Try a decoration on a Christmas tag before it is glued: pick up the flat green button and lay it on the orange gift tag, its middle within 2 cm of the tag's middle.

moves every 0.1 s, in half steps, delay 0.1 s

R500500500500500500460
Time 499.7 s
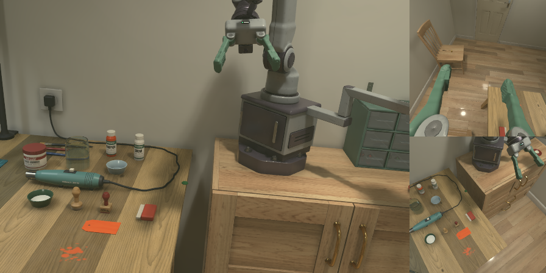C521 R527537450501549413401513506100

R499506504504502499460
R495514514508504500460
R490530527515506503467
R484546543525510502500
R478556553532514503500
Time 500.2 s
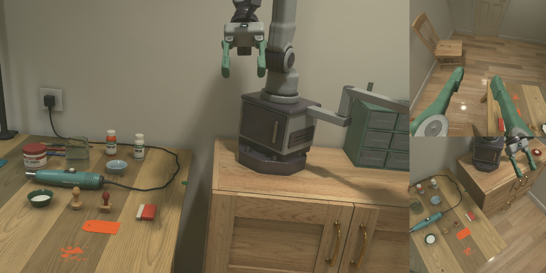C521 R525544455497558419401511512055

R473558558532518503500
R469560559532520505500
R467562557530522505500
R464562556528522506500
R462566556529524507500
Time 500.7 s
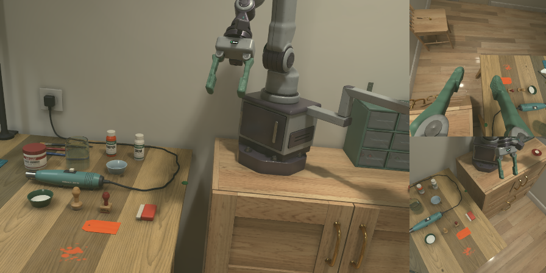C521 R517558469483576438405503530055

R458570555527526508500
R455576554527526508500
R461568544522522507500
R476546526512514505500
R485532516505508503500
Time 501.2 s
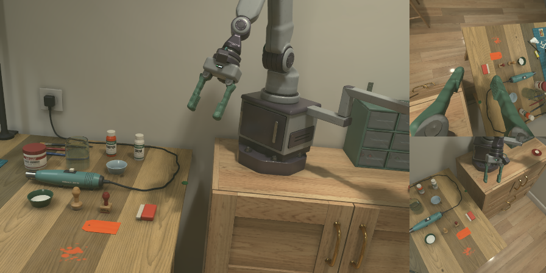C521 R506576483466586462414488549055

R487528513503506503500
R487528513
R489528513502504501500
R487530513505506503500
R477550522505508503500
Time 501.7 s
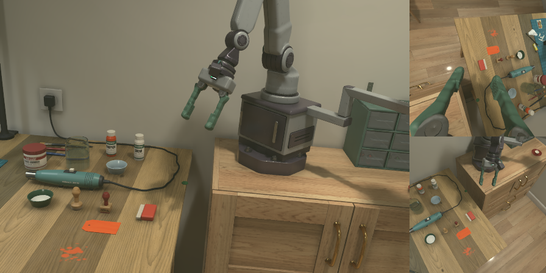C521 R503583486462586467417484553055

R467576533505510503500
R467592541504510501500
R472594544502506500500
R477592549497504497500
R484590553493504496500
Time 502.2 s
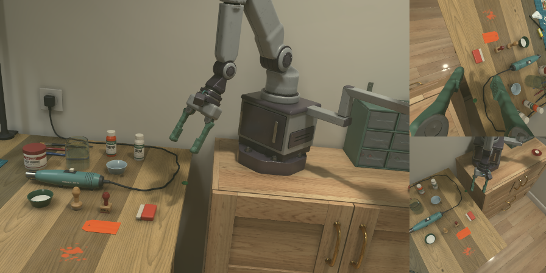C521 R494607497460587471420483558055

R489586558490504494500
R493582563488504495500
R498578570487508497500
R504572577484510500500
R511562580482514502500
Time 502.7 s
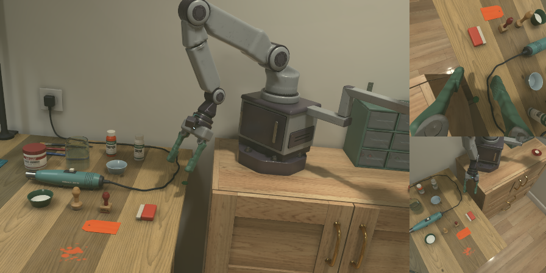C521 R493629515461585463423493564055

R517552578481518507500
R517536562485516506500
R514522542489512505500
R505510519495508503500
R502504508
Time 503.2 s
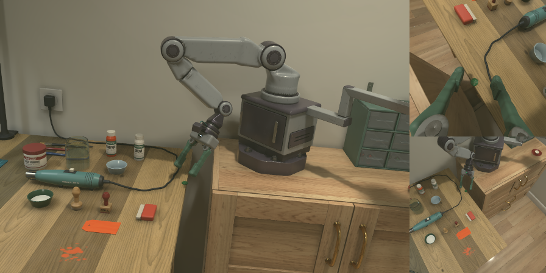C521 R497637529453578458432498573055

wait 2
R500500500
hold
R500500500500500500461
R502508491
R504518481
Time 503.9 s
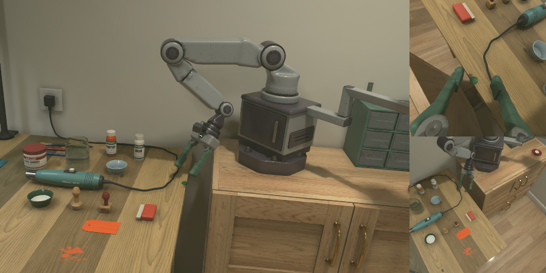C521 R497637529453578458432498573050

R504528481
R503532487
R502528493
R501520498
R500514500
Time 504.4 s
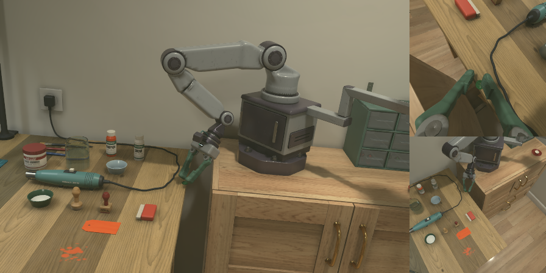C521 R497645525453578458432498573016

R500512500
R496508501
R494504499
R485504499
R480504501
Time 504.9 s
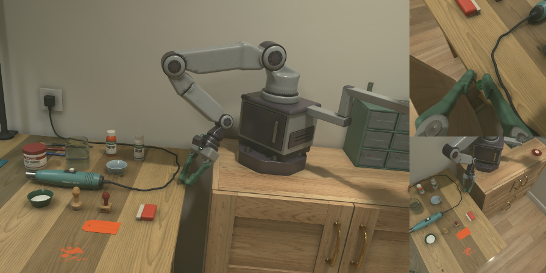C521 R497646525453578458432498573016

R480504501
R484504502
R490500500
R494494501
R497490505
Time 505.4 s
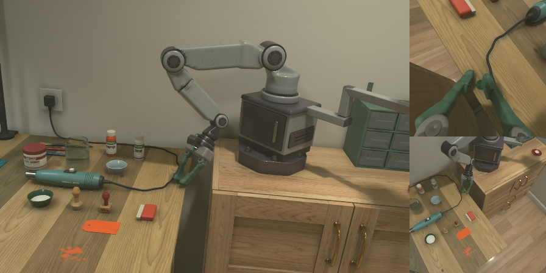C521 R493646525453578459432498573016

R497492511
R497496511
R498498507
hold
hold
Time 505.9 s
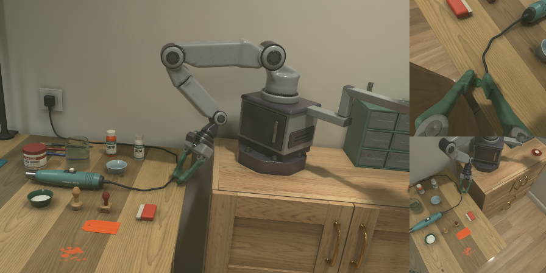C521 R492644527453578458432498573016

R498504500
R499508502
R499512502
R499512502
R499508502
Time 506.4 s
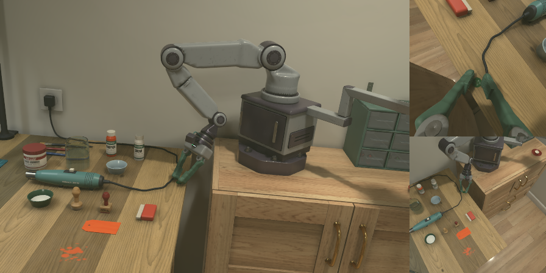C521 R492646528453578458432498573016

R499506504
R497506505
R495506505
R495506505
hold
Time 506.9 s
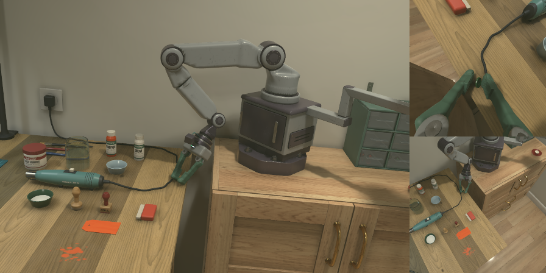C521 R491647528453578458432499573017

hold
R499502502
R500498500502502501491
R501496498500500502492
R502498500500500500488
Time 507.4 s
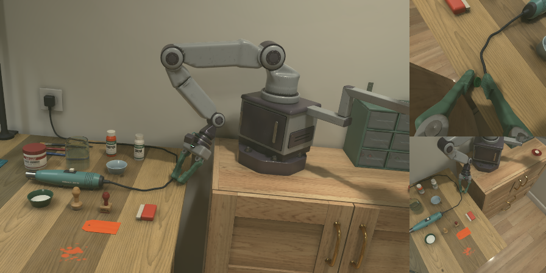C521 R491646529453578458432498574008

R500500500
hold
hold
hold
R500494500
R500486500
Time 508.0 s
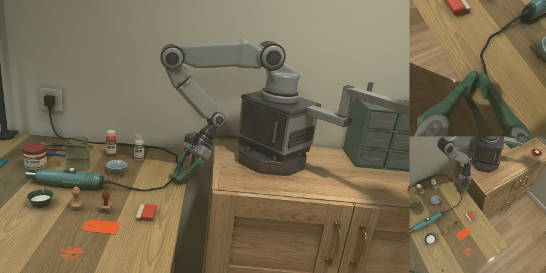C521 R491646528453578458432499574002

R500470500
R500458500
R500458500
R500464500
R500478500
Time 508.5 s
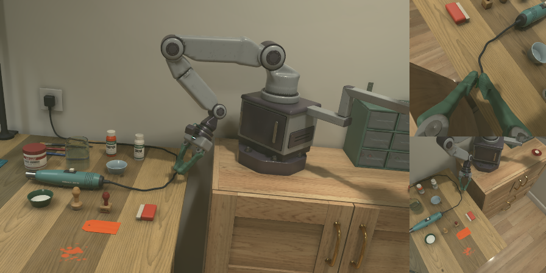C521 R491638528453578458432498574002

hold
hold
hold
R494498493503496503500
R488496484506492507500
R479494474513486511500
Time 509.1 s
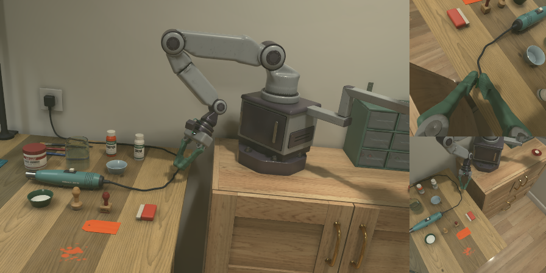C521 R490635527453578458431496572002

R473494463518482514500
R469492458520480516500
R468492454523482519500
R468492454523484519500
R464492453525486519500
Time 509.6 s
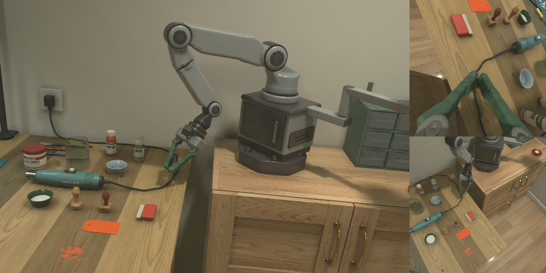C521 R483633517447577464422474558002

R462494452527488518500
R458494446529492520500
R450494438529500518500
R444494429527508516500
R440494422517516512500
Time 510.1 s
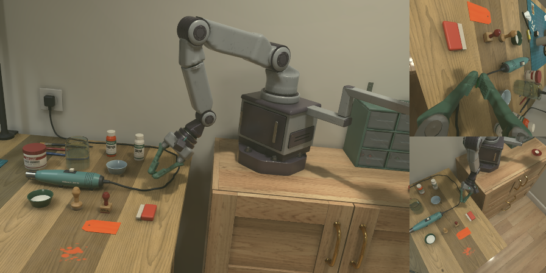C521 R471632502437575480426449543002

R440496420508524506500
R441498420497528503500
R443500419486530501500
R444500421480528501500
R445506425475526500500
